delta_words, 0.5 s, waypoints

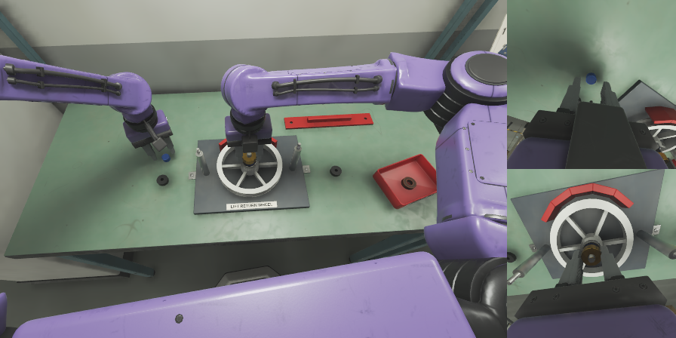R -11 502 319, 0 100 0, 100 0 9, 35. L -253 552 364, 0 100 0, 90 0 44, 40. Base. Head -9 61. Camera 596, 0 87 49, 100 0 0

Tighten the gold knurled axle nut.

R left 1 down 1 cw 78 close 35 L right 0 B500500500
